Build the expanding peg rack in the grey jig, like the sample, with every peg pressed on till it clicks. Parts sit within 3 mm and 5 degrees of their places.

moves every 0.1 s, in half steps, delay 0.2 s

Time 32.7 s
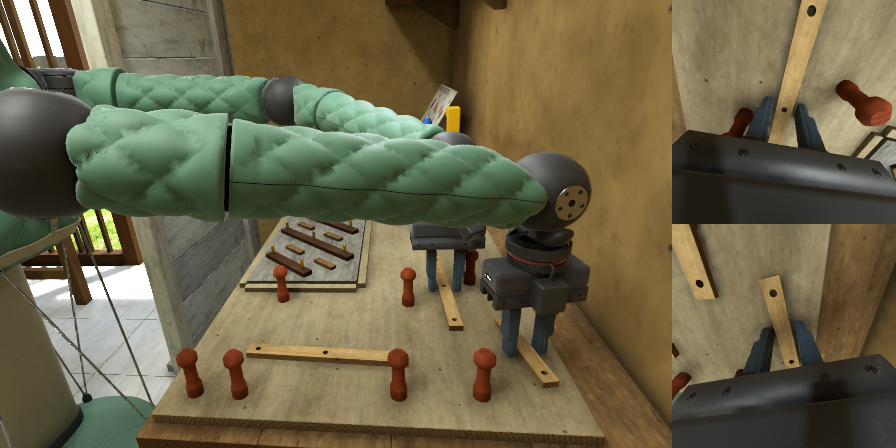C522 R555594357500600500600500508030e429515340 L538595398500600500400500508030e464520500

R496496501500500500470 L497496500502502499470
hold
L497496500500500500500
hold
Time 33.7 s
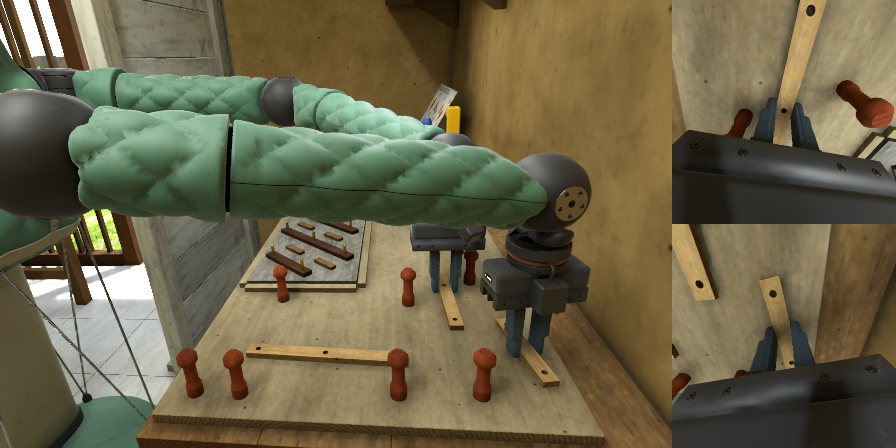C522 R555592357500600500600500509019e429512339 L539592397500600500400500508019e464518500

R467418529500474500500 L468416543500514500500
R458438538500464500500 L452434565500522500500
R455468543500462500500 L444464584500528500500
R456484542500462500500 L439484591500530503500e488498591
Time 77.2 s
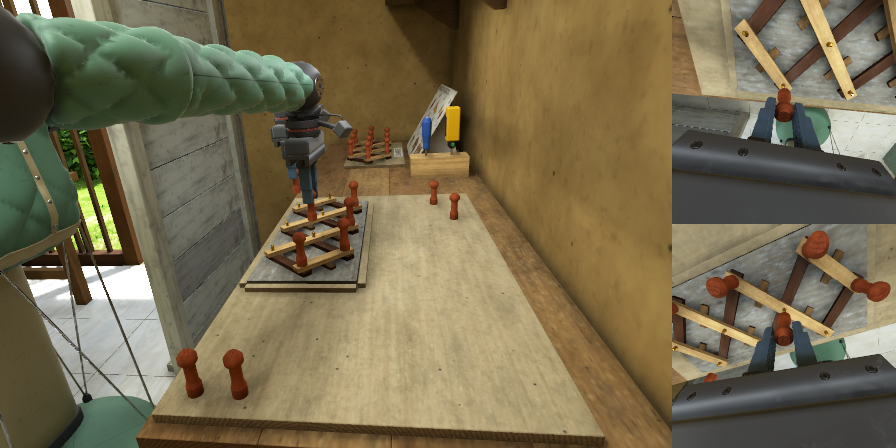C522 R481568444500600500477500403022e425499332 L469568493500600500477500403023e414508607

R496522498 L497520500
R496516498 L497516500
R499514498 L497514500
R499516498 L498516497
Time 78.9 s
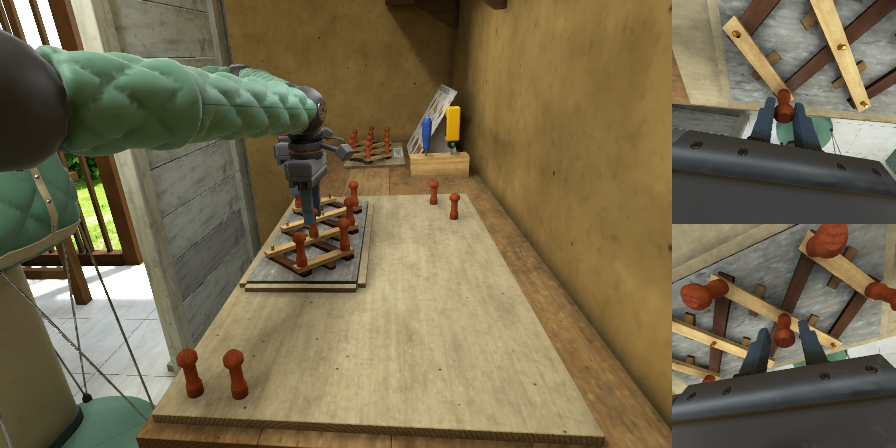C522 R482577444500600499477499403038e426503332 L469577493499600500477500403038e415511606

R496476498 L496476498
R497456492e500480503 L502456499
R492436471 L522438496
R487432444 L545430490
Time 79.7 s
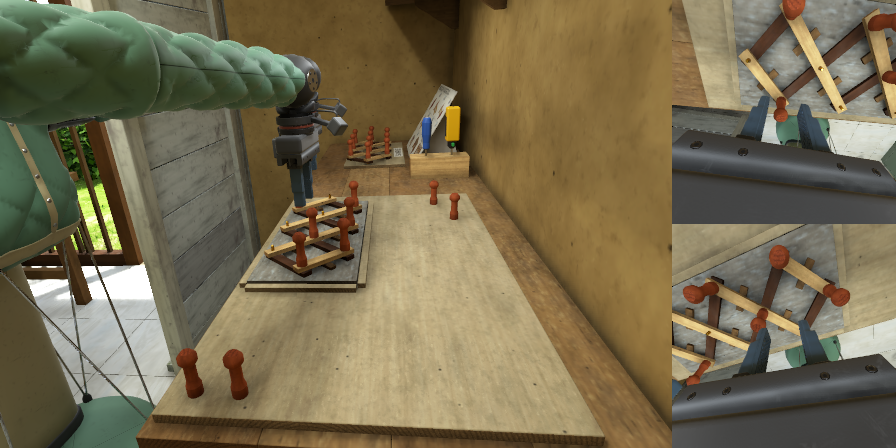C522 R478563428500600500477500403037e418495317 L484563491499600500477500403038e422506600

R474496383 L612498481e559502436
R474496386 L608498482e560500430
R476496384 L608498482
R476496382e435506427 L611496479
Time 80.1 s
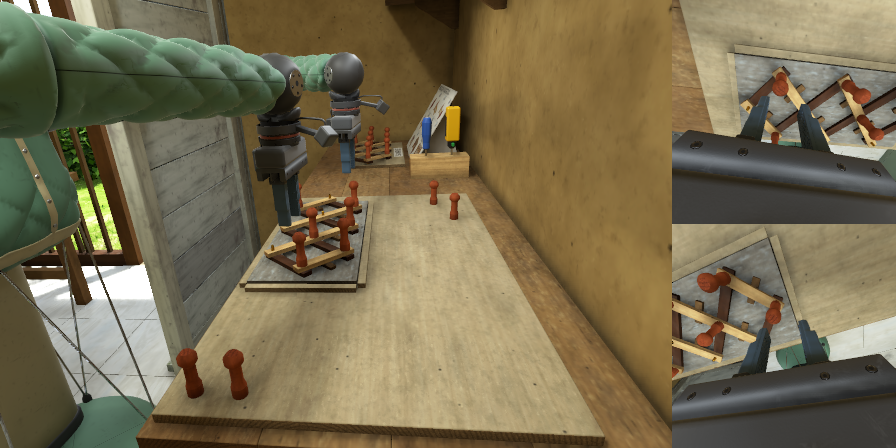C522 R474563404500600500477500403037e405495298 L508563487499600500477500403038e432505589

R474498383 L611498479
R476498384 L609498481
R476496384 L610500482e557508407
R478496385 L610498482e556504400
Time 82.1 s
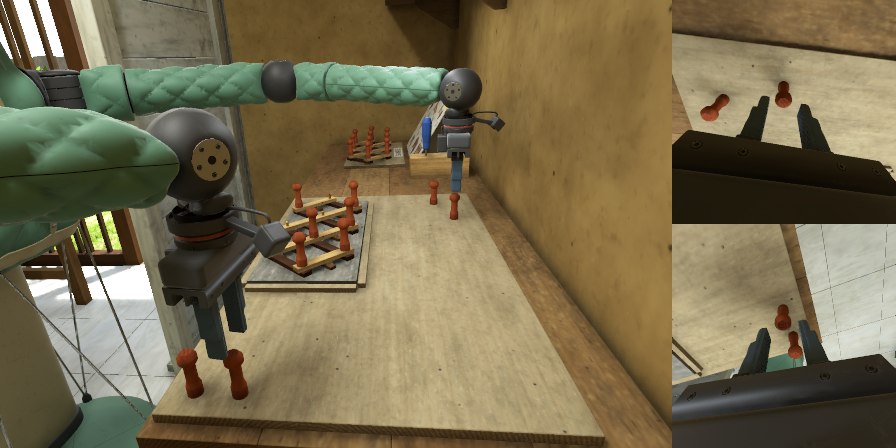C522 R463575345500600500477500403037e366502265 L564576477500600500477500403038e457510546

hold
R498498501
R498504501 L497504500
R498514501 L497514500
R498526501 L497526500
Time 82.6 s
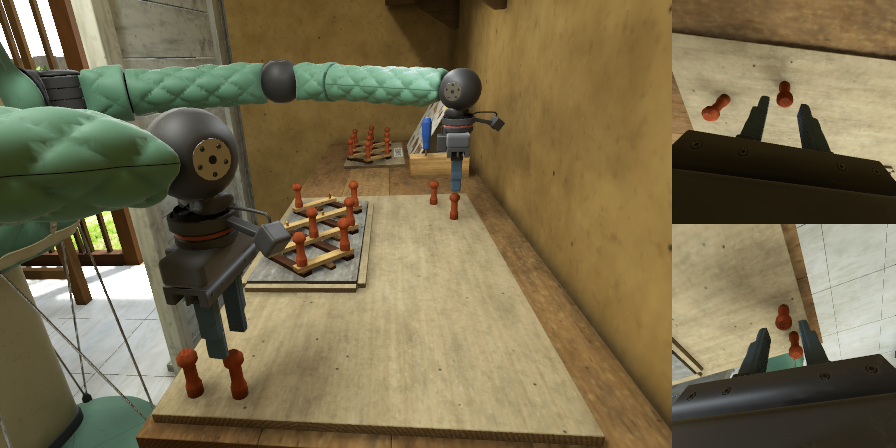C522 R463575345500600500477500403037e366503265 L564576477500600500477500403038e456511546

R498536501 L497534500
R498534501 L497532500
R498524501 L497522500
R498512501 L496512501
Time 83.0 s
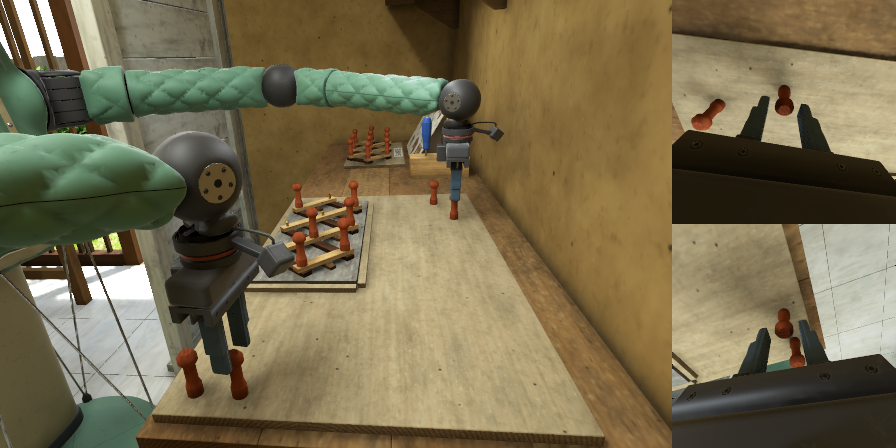C522 R463582345500600500477500403037e367506266 L564583477500600500477500403038e457514546

R497504500
L498498501
R498498501502500499462 L498496501499500498462
hold
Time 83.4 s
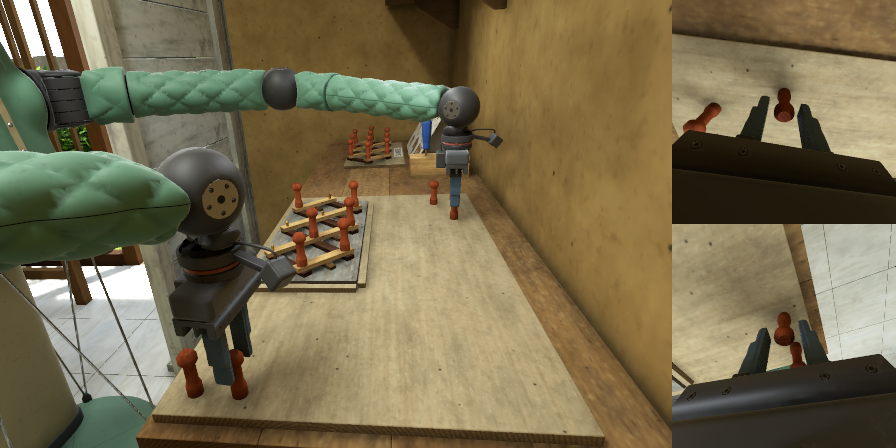C522 R463585345500600500477500403037e367507266 L564585477500600500477500403038e457515546

hold
hold
hold
hold
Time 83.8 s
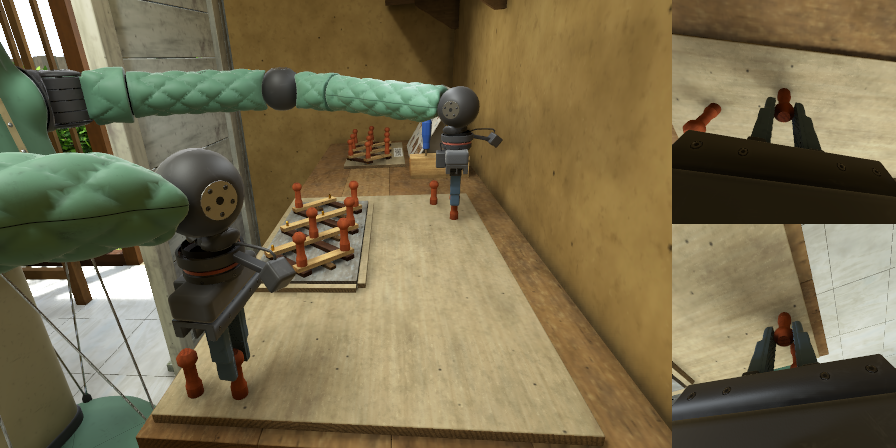C522 R463585345500600500477500403022e367507265 L564585477500600500477500403023e456515546

hold
hold
R497496500
hold
R497494500 L497496500
hold
R497496500
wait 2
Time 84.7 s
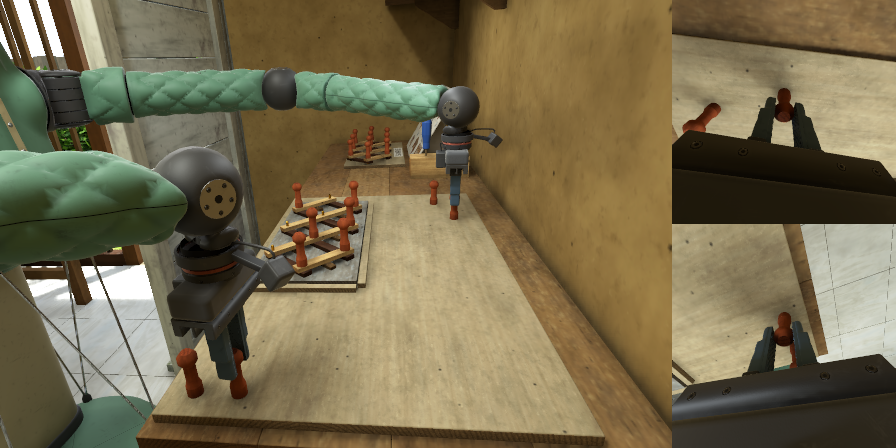C522 R463584345500600500477500403022e366507265 L564585477500600500477500403023e456515546

R497480502 L496476501
R496460508 L490456500
R497436525 L472432499
R496428544e536472523 L449426499e494474522
R499432570e550470532 L424432501e484472538
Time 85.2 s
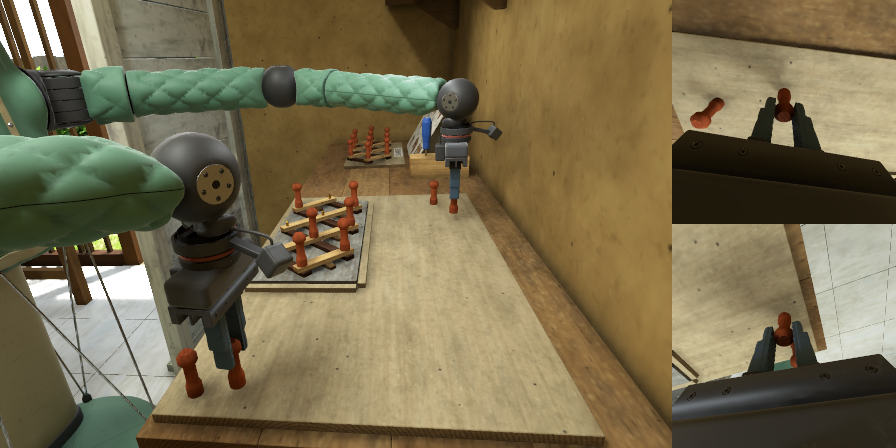C522 R463578347500600500477501403022e367504265 L561577477500600500477500403023e455512549

R498448591e563478542 L403448500e479480552
R497470604498500501500e570488547 L390472500e478494556
R497482606 L386484498500500503500e472502555
R499492605 L386494498e474504548
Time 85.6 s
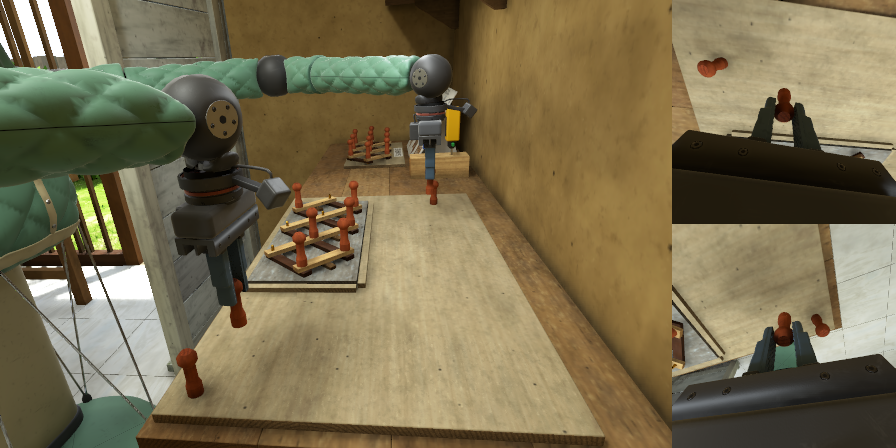C522 R463567364500600500477500403022e377498272 L543566477501600500477500403023e449506564

R497496606 L384496494e473506547
R496498605 L385498496e475506540
R496496605 L382498496e474508541
R495498608 L379498495e474508538
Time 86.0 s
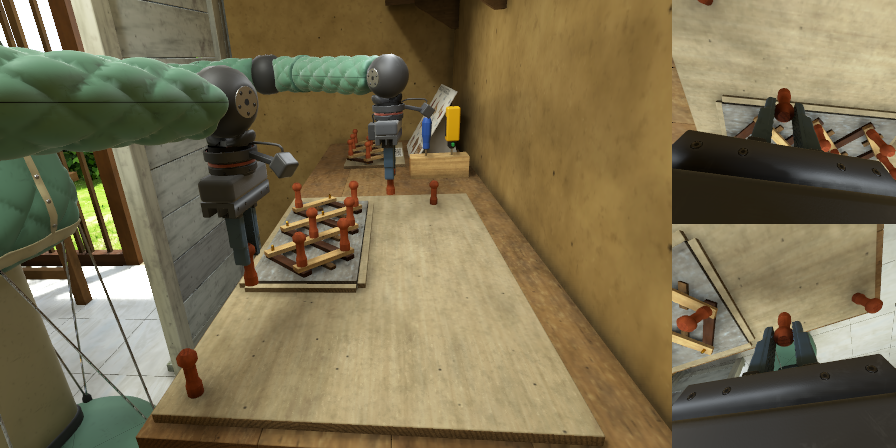C522 R462566387500600499477499403022e391497284 L520566476501600500477500403023e441506576

R495496608502500499500 L381496494e474500535
R494502606 L389500495
R497496604 L402496495
R497496596 L425496495
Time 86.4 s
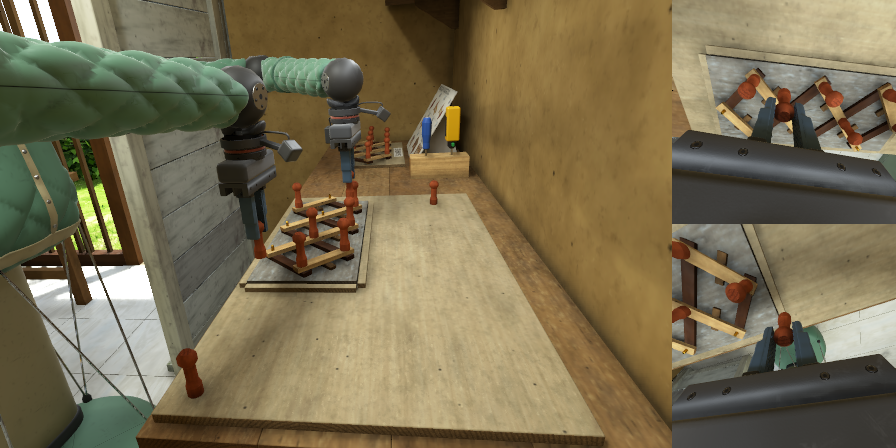C522 R462566409500600499477499403022e405496298 L496566476501600500477500403023e434506586

R497500586 L446498496
R498498565e538502554 L472498497
R497498545
R496496521
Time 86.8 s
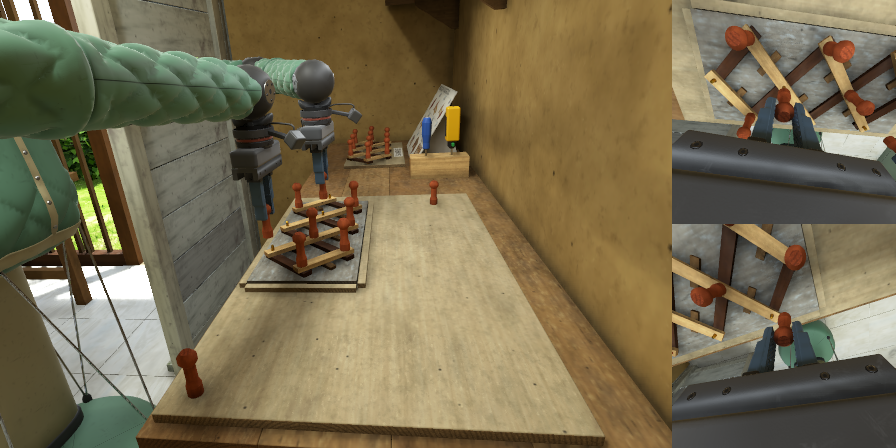C522 R462566428500600500477499403022e414496312 L485566475500600500477500403023e431506590

R497498505
L498496497
hold
hold
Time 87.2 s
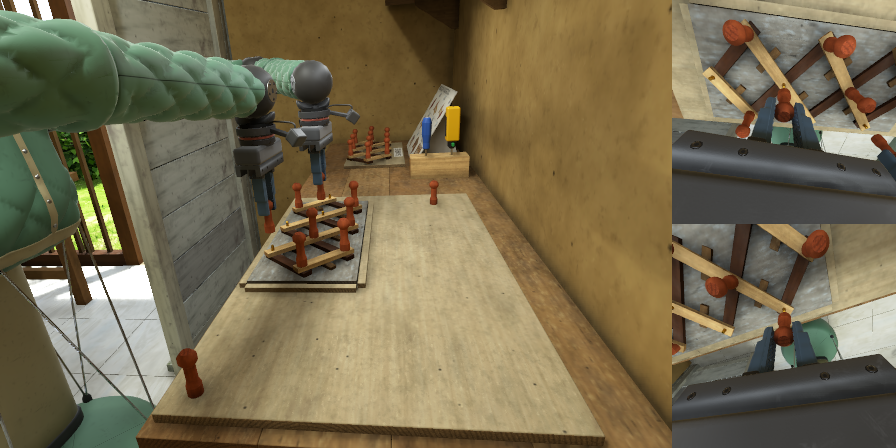C522 R462566431500600500477500403022e416496314 L485566475500600500477500403023e431506590

hold
hold
R498498497 L498498497
hold
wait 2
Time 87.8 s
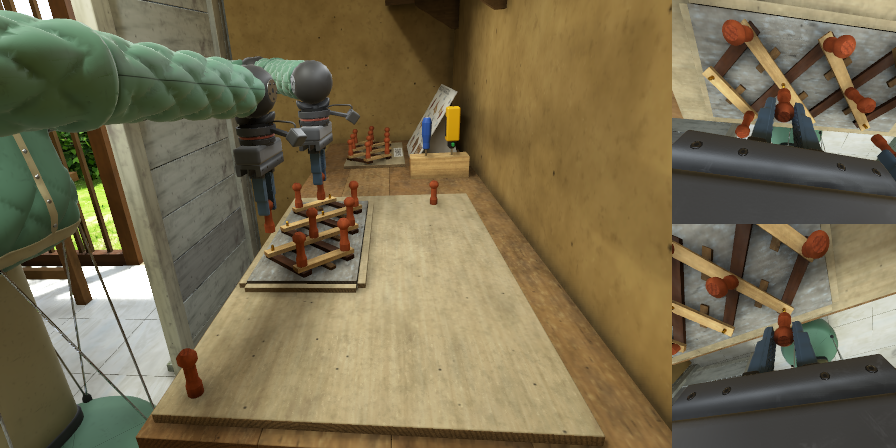C522 R462566430500600500477500403022e416496314 L485566475500600500477500403023e431506590

R497512500 L497510500
R497526502 L497524500
R498532501 L497532500
R497526500 L497526500
R498520497 L497520500
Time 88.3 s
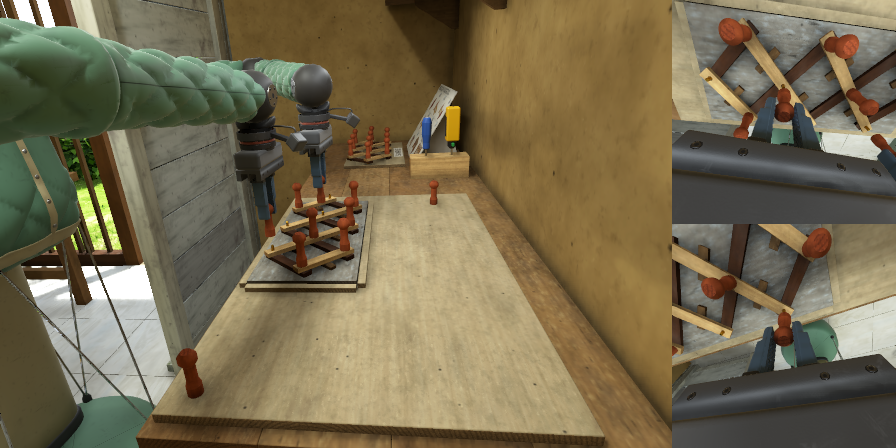C522 R462570431500600500477500403022e416498314 L485570475500600500477500403023e431508590

R496516498 L497516500
R497514500 L499514498
R497516500 L499514498
R497520500 L499518498
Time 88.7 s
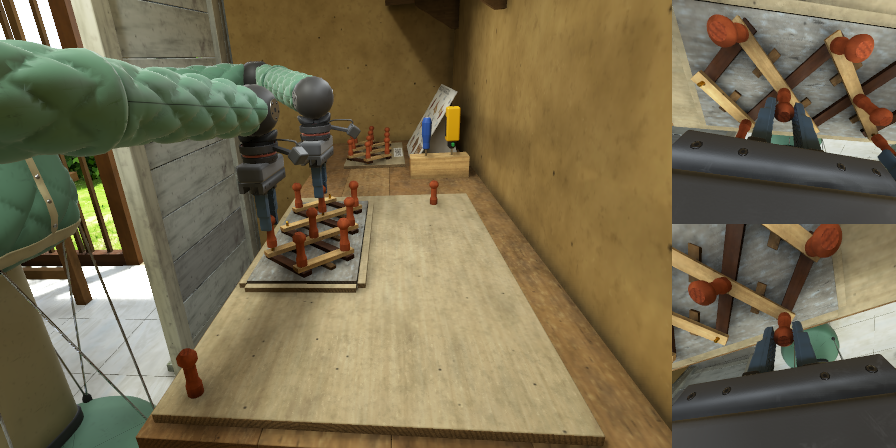C522 R462575431500600500477500403022e417501314 L485575475500600500477500403023e432510590

R499522498 L499522498
R499518498 L499522498
hold
hold
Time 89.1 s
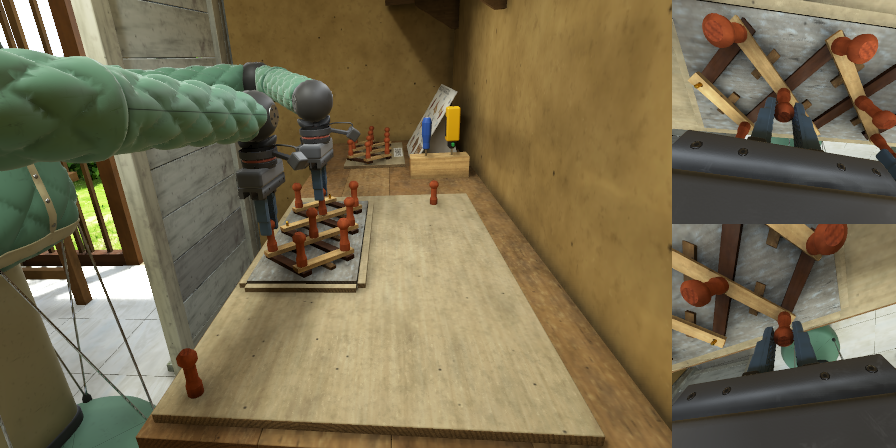C522 R461577431500600500477500403023e417502315 L485576475500600500477500403023e432511589

hold
R499506498 L497504500
R499500498500500500515 L497498500501500502515e508496491
R497498500 L497496500
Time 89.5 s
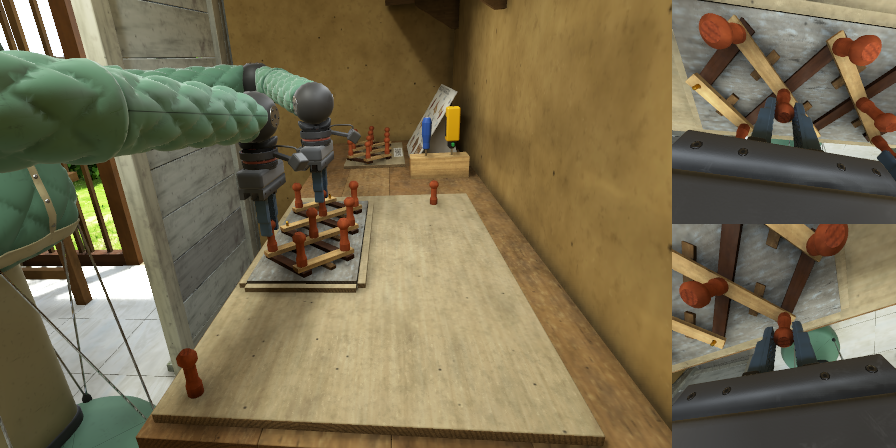C522 R462577431500600500477500403022e417502315 L485577475500600500477500403023e432511589

R497498500
hold
R496492498 L493490498
R496474498 L496476498
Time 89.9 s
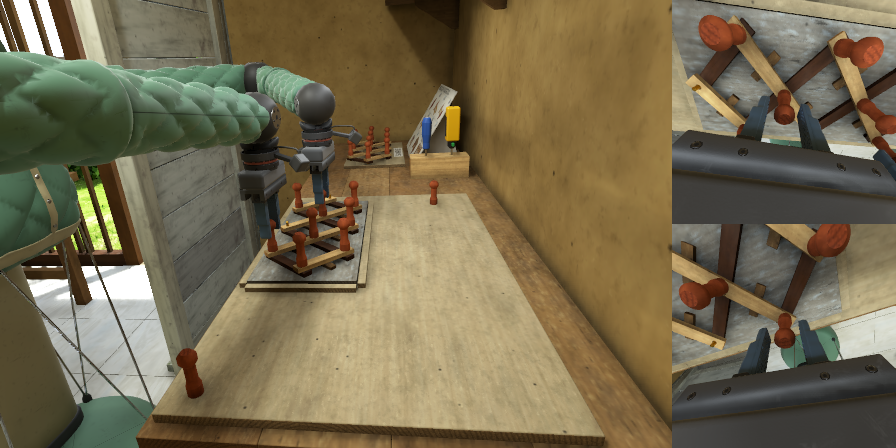C522 R462577431500600500477500403038e417502315 L485577475499600500477500403038e432510589

R496456495 L500458500
R494438477 L515438506
R489432450 L537432514
R486448417e455482436 L565448525
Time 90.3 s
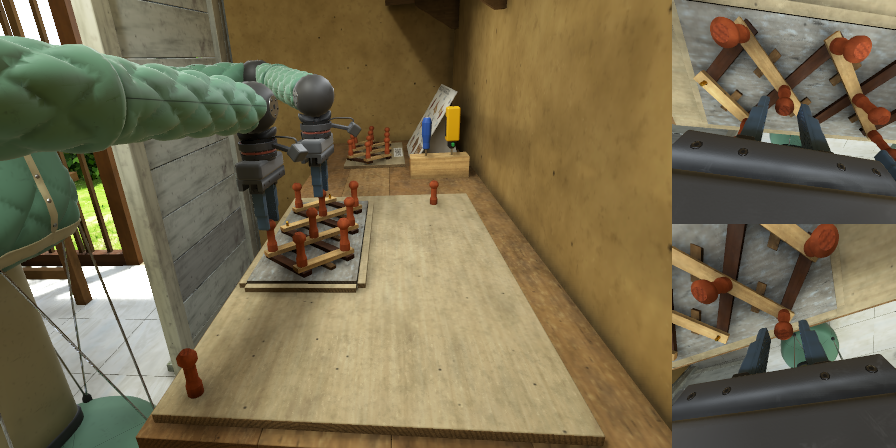C522 R461570429500600500477500403038e415498313 L486570476500600500477500403038e432508590

R481478395e444494425 L584474533e515492483
R481496388e437506420 L595492537e518498481
R482498387e434508422 L598496540e520502477
R481498385e431510425 L600498544e523506472
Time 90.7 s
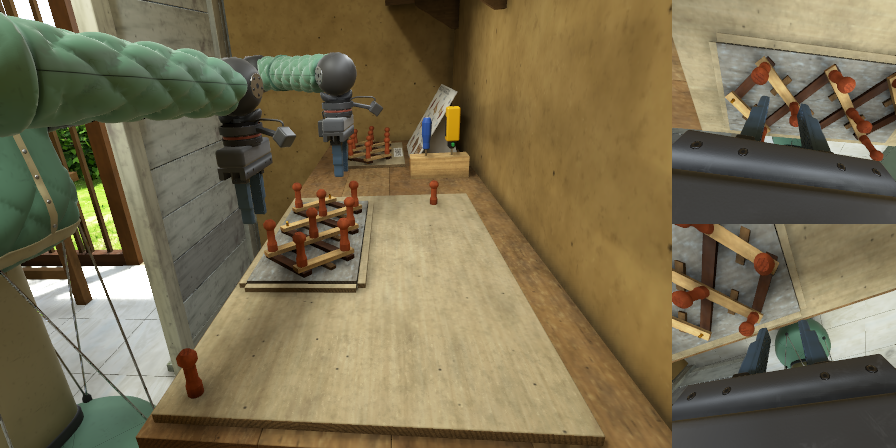C522 R458563409500600500477500403038e403495297 L503563482499600500477500403038e433505588

R480496386e428512427 L597498543e525506467
R478496385e425512430 L599496542e531506458
R477498383e423514434 L599498542e529508457
R480498386e423512441 L598498540e536506452
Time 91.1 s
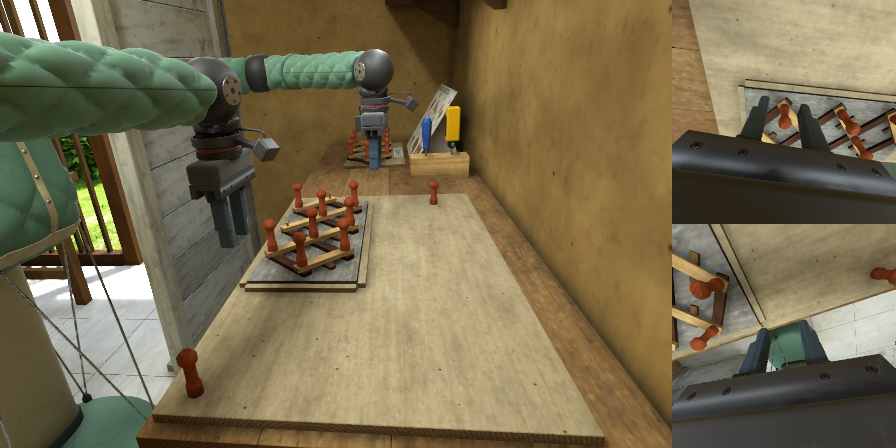C522 R455563386500600500477500403038e386496280 L524563492499600500477499403038e436505583

R481498385e420510443 L599500542
R481498385 L602500542
R481504388 L598506540
R483528407 L576530532
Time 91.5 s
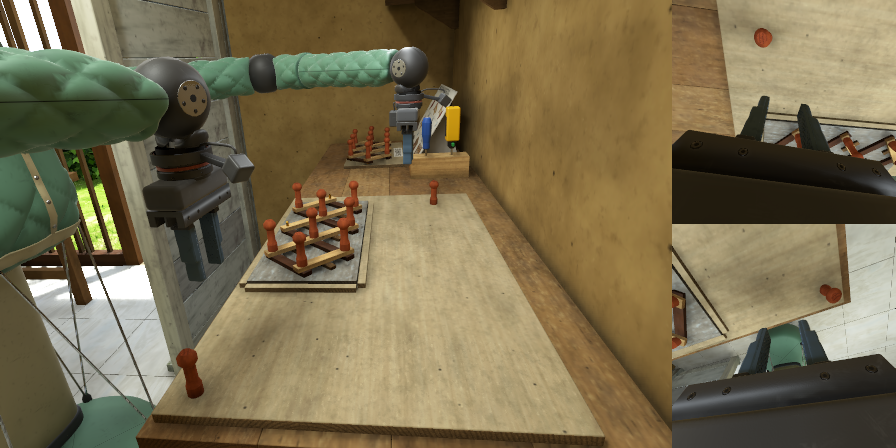C522 R451563362500600500477500403038e368497267 L545563500499600500477499403038e442506575

R487552431 L553552522e529528449
R492556463 L527554512e522526463
R496542485 L509542505e515520473
R497524500 L498522501500500497500
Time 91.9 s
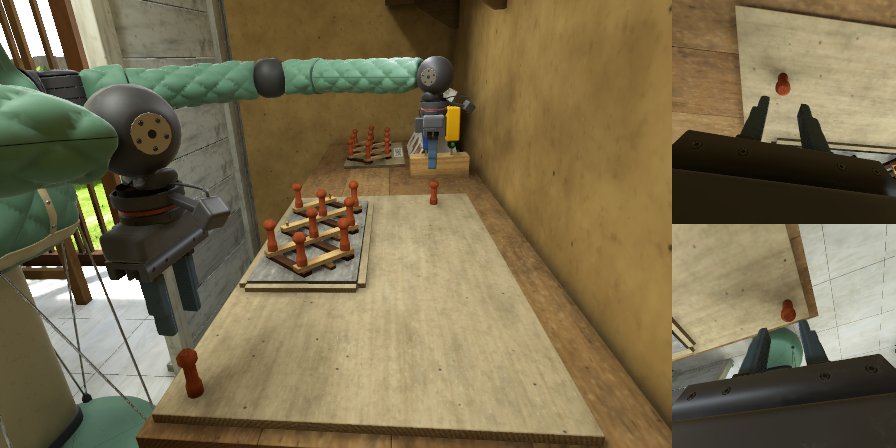C522 R449572347500600500477500403038e357502261 L558572506499600500477500403038e447509568

L497506500
hold
hold
hold
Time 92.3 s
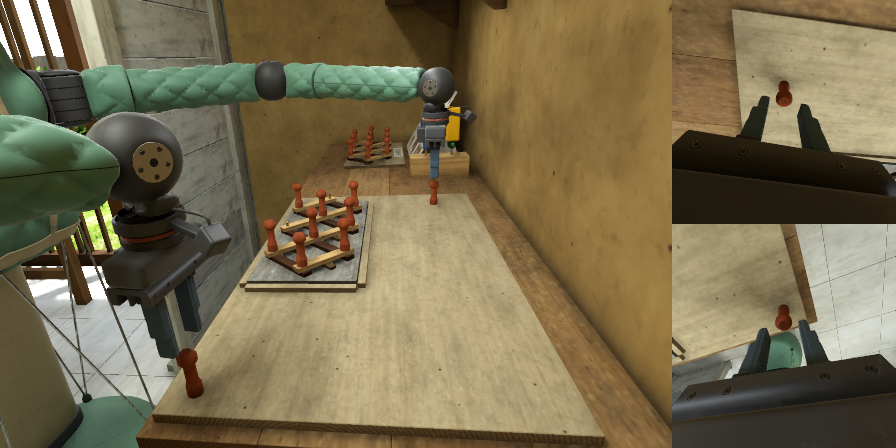C522 R449575347500600500477500403038e357503260 L558575506500600500477500403038e447510568

hold
hold
R498498501
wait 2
R499498498
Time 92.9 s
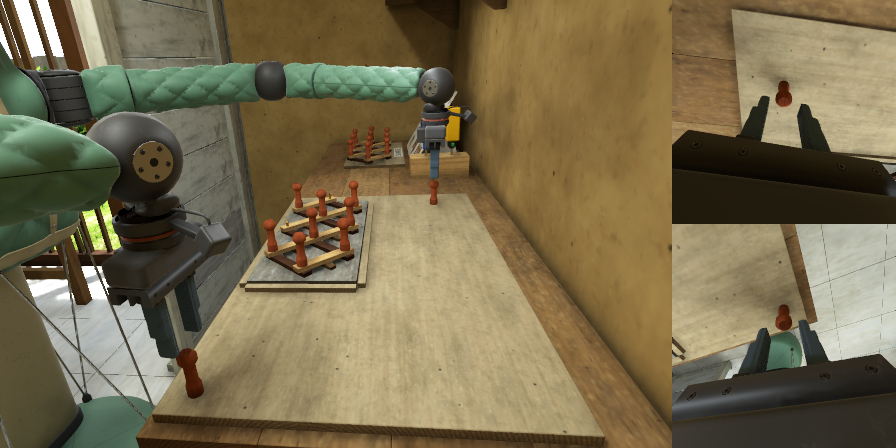C522 R449575347500600500477500403038e357504261 L558575506500600500477500403038e447510568

L497496500
R499504498 L497502500
R497514500 L497512500
R497526500 L497526500
R497536500 L497534500
R499534498 L497534500
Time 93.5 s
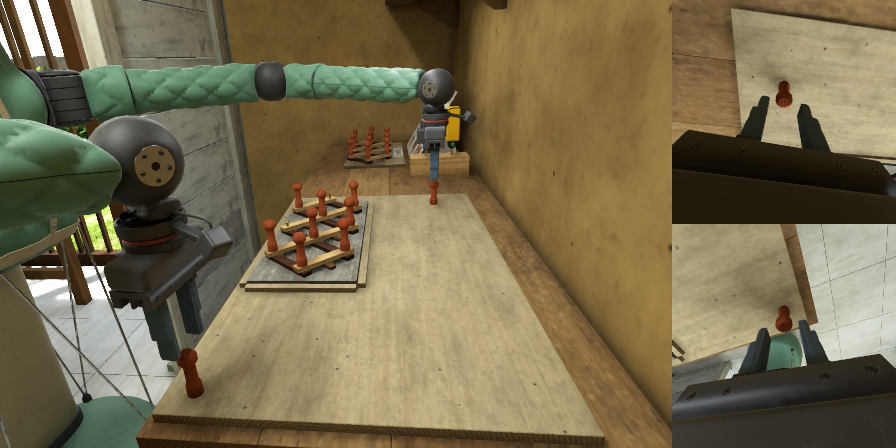C522 R449577347500600500477500403038e357505261 L558577506500600500477500403038e447512568

R500524500 L497524500
R498514501e516504508 L497514500
hold
hold
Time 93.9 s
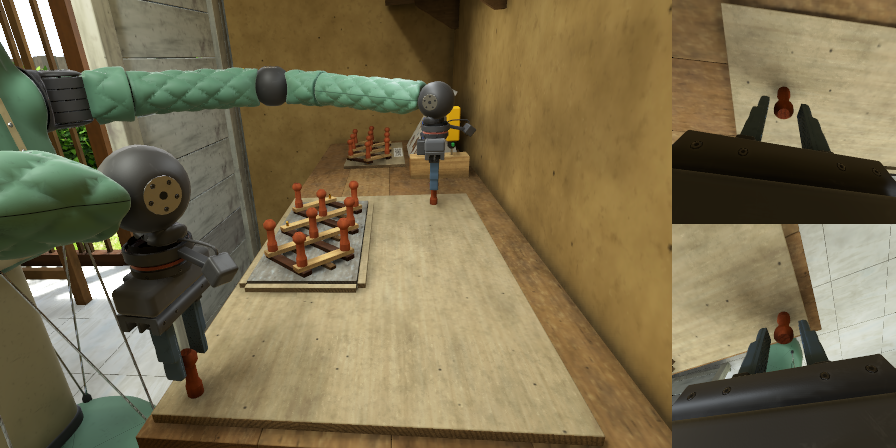C522 R449584347500600500477500403038e358507261 L558584505500600500477500403038e447514568

hold
R497498500501500502462 L497496500500500500462
hold
hold
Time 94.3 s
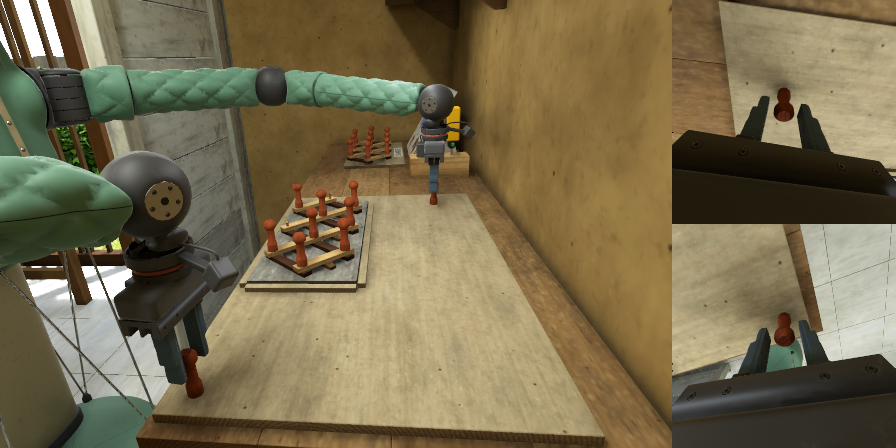C522 R449585347500600500477500403038e358507261 L558584506500600500477500403038e447514568

R499496498
hold
hold
hold
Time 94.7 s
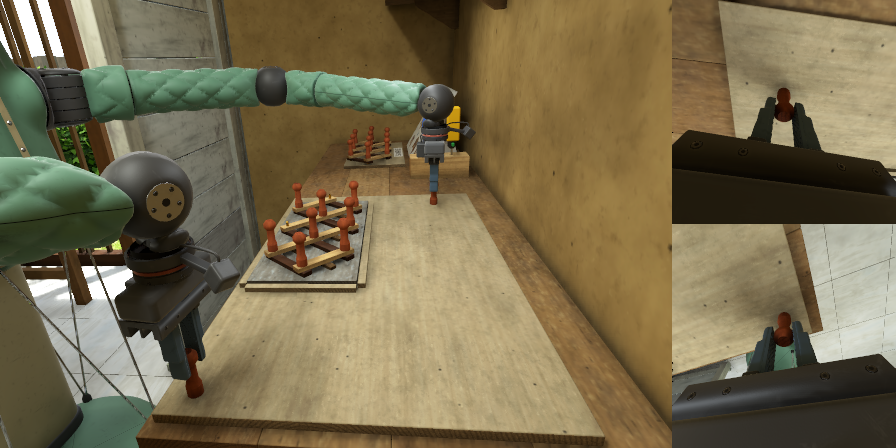C522 R449585347499600500477500403022e358507261 L558584506500600500477500403023e447514568

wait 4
R496496501
hold
R497498500
hold
R497494500 L497492500
R497478500 L496476501
R498456504 L490456500
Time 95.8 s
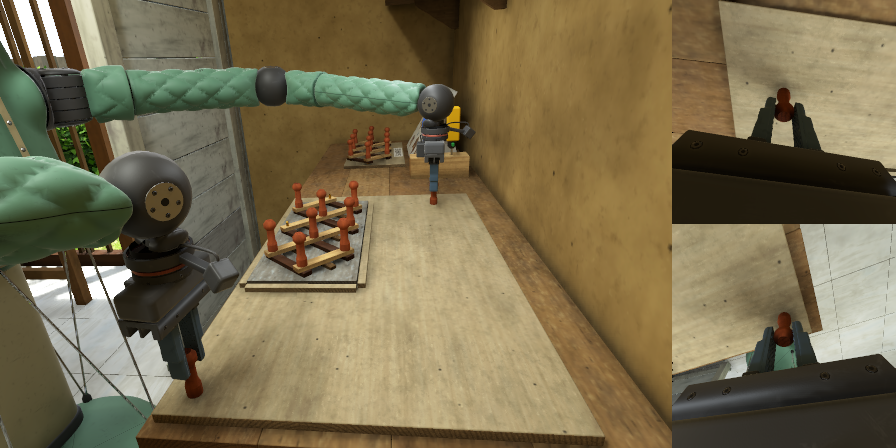C522 R449584347499600500477500403022e358507261 L558584505500600500477500403023e447514568

R500430513 L470432501
R501410524 L446424499
R505406545e537460522 L418432503e475474545
R507416568 L400452502
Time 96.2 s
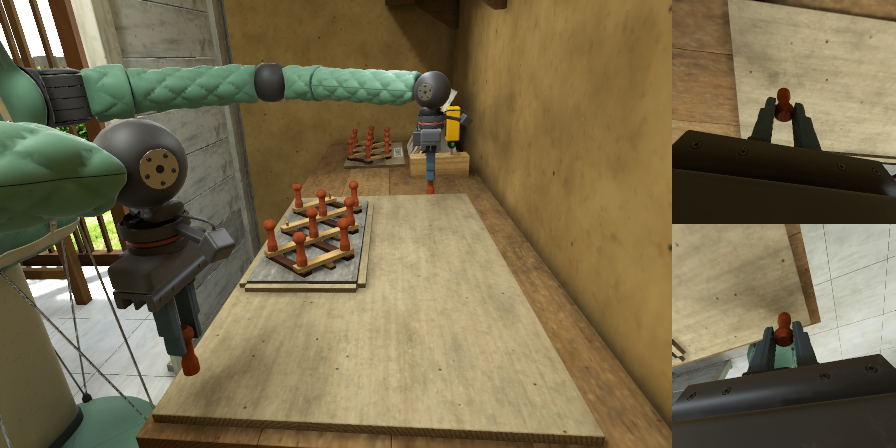C522 R449572349500600500477500403022e359502261 L552573506500600500477500403023e443510573

R512436590 L388470504
R513456601500500500500 L384484502
R515478607e588484558 L384496502e458502553
R515490607 L383498500e457500549
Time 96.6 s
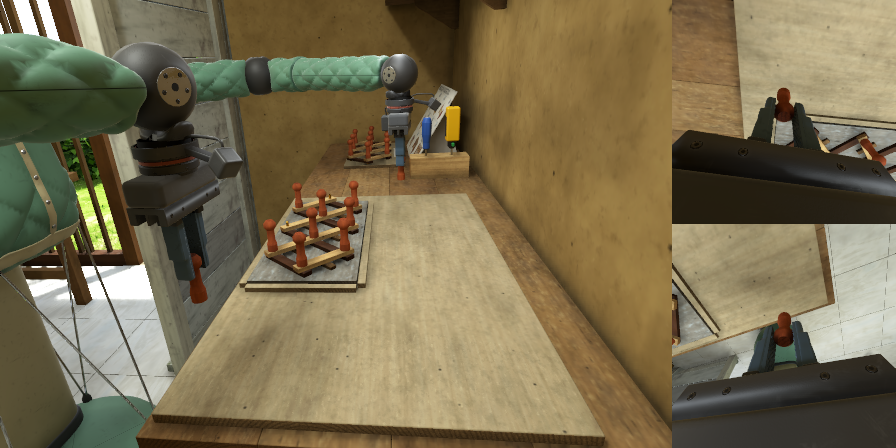C522 R451558367500600500477500403022e371495269 L530566506501600500477500403023e433507588

R514496609 L382496498e456504547
R512498610 L380496500e455506546
R512498610 L389498501e458508540
R514498611 L396498500e462508535
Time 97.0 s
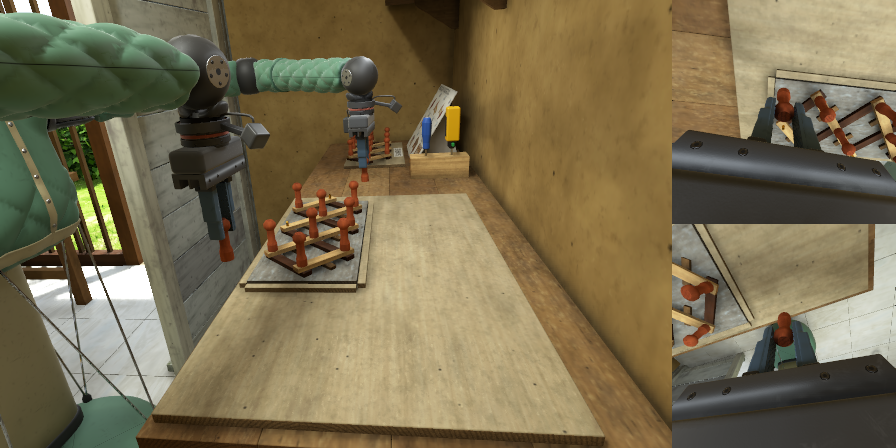C522 R455557389499600500477500403022e389492282 L507566506501600500477500403023e421507600

R515498613 L418498499e473506524
R515498610 L445498498e487504510
R517496609 L472498497
R514498609
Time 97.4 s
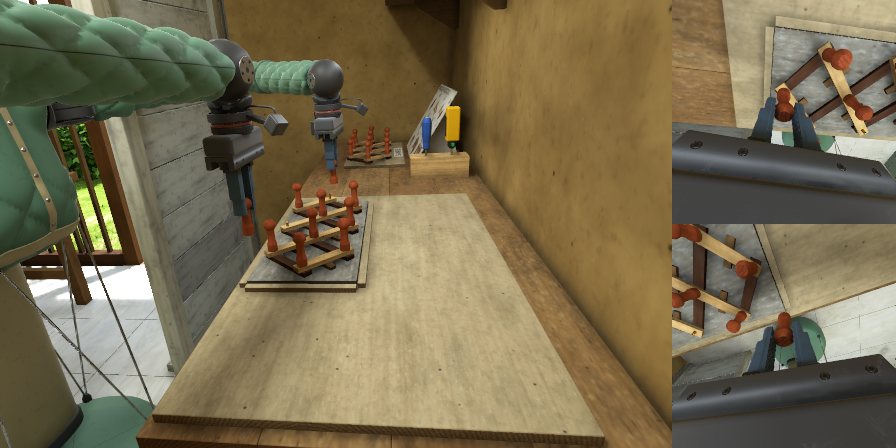C522 R458557413499600500477499403022e405490299 L490566507500600500477500403023e413507607

R514496611 L496496498
R512498613
R512502610e556508601
R513508607e551510600
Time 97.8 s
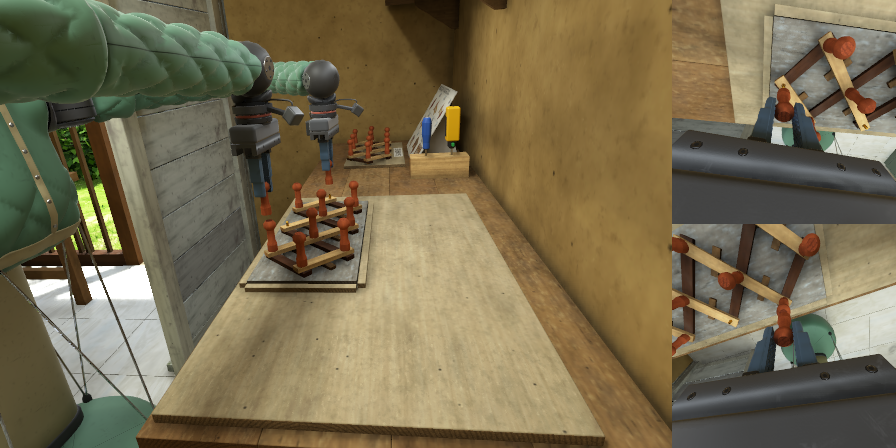C522 R462557437499600500477499403022e418491319 L489566507500600500477500403023e413507608

R512518600e545518597
R510530584e538526587
R506534556
R502530529
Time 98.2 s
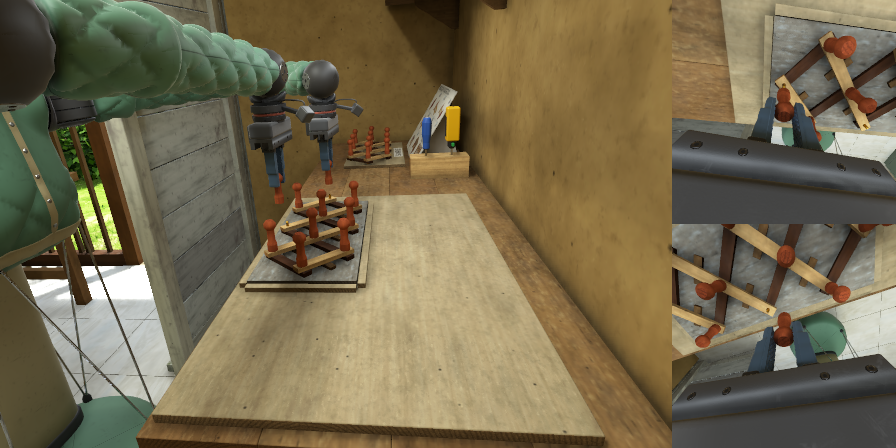C522 R465562458499600500477499403022e427492338 L489566507500600500477500403023e413507608

R499518506
hold
hold
R497496500
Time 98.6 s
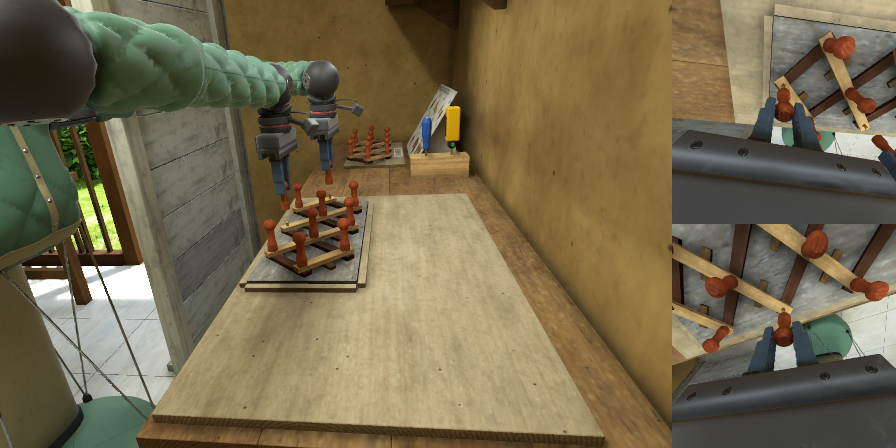C522 R465566461500600500477500403022e428495341 L489566506500600500477500403023e413507608

R497498500 L498500501
R497512500 L497512500
R497524500 L497524500
R497528500500500497500 L496530498
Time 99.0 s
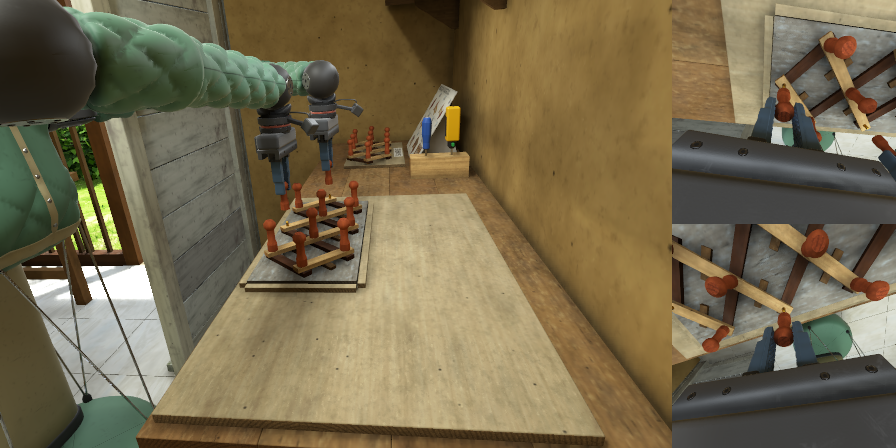C522 R465567462500600500477500403022e429495342 L489567507500600500477500403023e413508608

R497526500 L499526498
R497520500 L497520500
R497516500 L497516500
R499514498 L496514498
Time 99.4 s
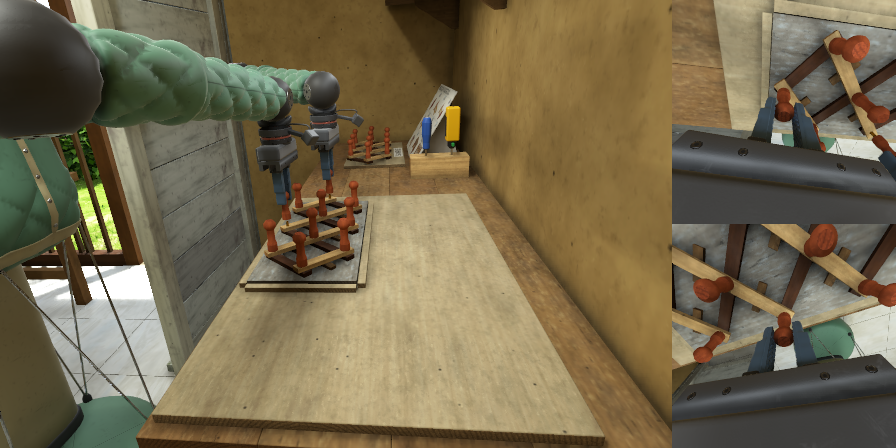C522 R465573462501600500477500403022e429499342 L489573507500600500477500403023e413510608

R499516498 L498516497
R499518498 L499518498
R499522498 L499522498
L497522500
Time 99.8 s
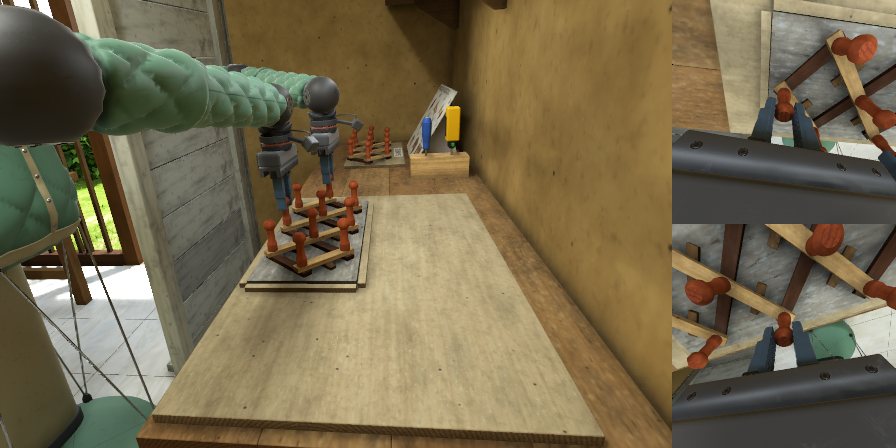C522 R465576462501600500477500403022e429500342 L489575507500600500477500403023e413510607

hold
hold
hold
L497504500
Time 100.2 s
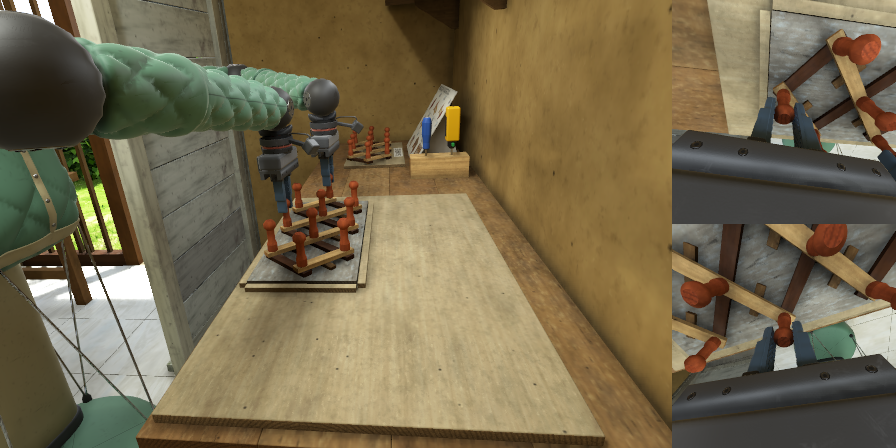C522 R465577462501600500477500403022e429501343 L489577507500600500477500403023e413511607

L497498500500500500515
L497496500
hold
hold
L498492497
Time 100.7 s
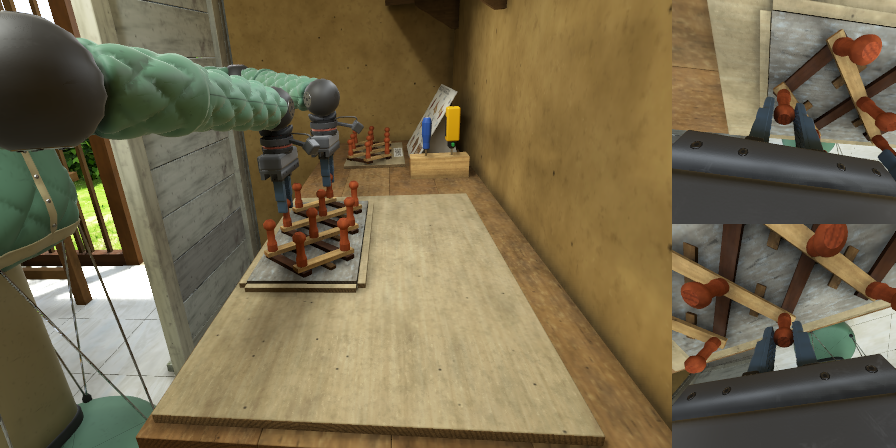C522 R466577462501600500477500403022e429501343 L489577507500600500477500403038e413511608

L498478497
L499464498
L500460500e507486492
L500466500
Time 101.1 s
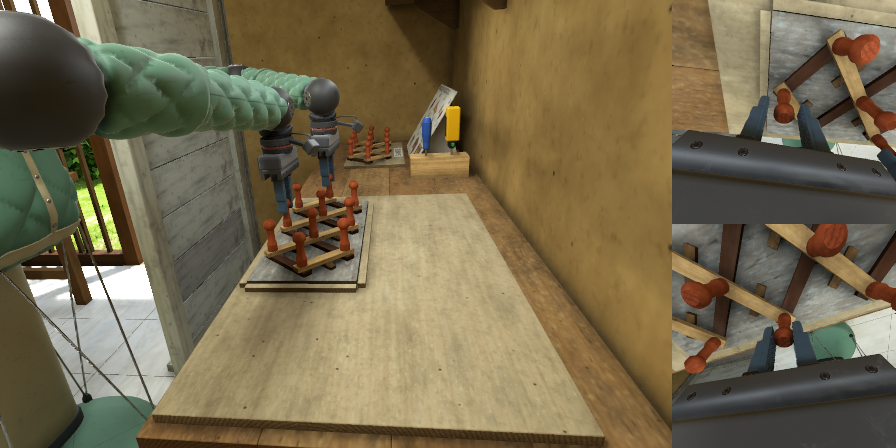C522 R465577462501600500477500403022e429501342 L489574507500600500477500403038e413510608

L499478498
L497490500
hold
L497498500500500500462
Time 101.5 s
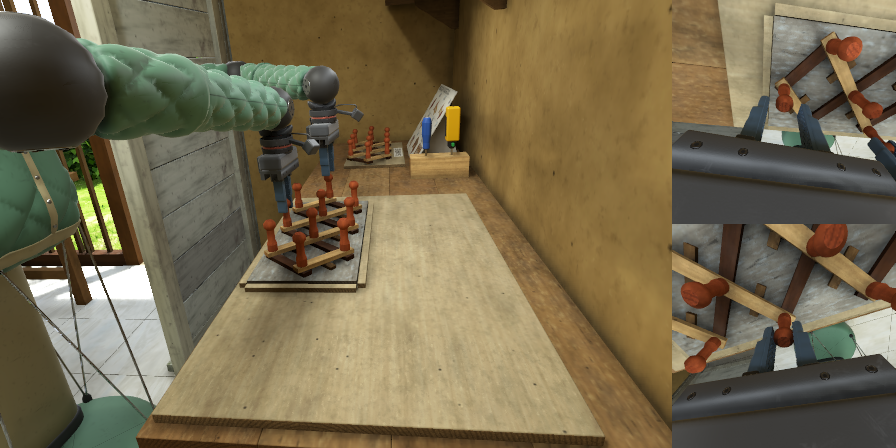C522 R465577462501600500477500403022e429501342 L489569507500600500477500403038e413508608

hold
hold
hold
hold
hold
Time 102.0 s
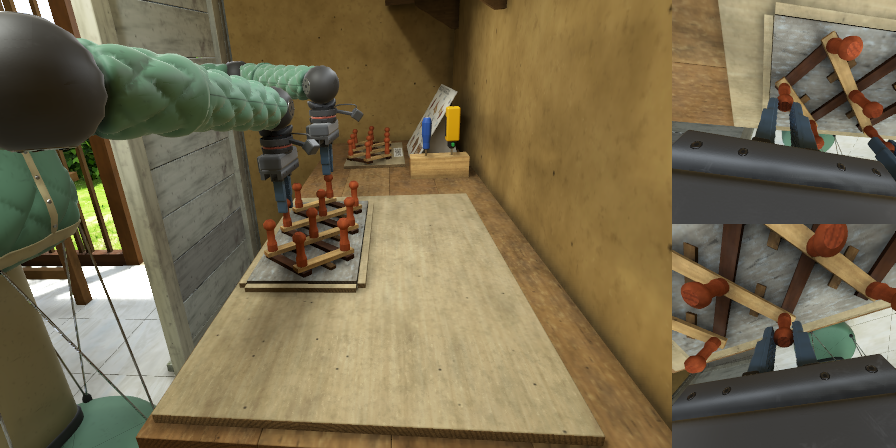C522 R465577462501600500477500403022e429501342 L489569507500600500477500403000e413508608

L499498498
L499508498
L499520498
L497526500
L497534500
